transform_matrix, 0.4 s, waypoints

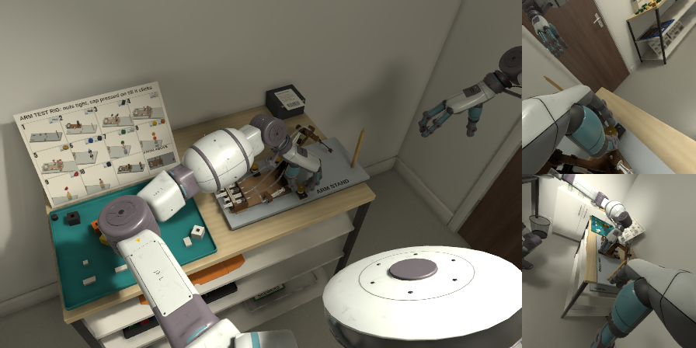R 805 -449 222, 0 1 -100, 9 100 1, 119, tips 21 -14 152, 30 130 154, 6 130 155. L 752 -1 62, 0 -1 -100, 2 100 -1, 18, tips 25 -36 153, 33 -76 154, 9 -73 153. Base. Camera -36 240 1015, 66 -9 -75, -10 -99 4
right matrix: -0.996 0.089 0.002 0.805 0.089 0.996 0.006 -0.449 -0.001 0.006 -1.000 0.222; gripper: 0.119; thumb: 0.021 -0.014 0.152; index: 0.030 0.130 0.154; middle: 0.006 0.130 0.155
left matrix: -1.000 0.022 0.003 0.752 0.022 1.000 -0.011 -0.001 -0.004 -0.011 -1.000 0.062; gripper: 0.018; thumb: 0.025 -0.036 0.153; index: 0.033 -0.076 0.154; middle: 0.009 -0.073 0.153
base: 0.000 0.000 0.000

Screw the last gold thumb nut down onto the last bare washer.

right matrix: -0.996 0.089 0.002 0.805 0.089 0.996 0.007 -0.449 -0.001 0.007 -1.000 0.222
left matrix: -1.000 0.025 0.002 0.751 0.025 1.000 -0.009 -0.003 -0.002 -0.009 -1.000 0.062; gripper: 0.021; thumb: 0.024 -0.035 0.152; index: 0.033 -0.078 0.154; middle: 0.009 -0.078 0.153
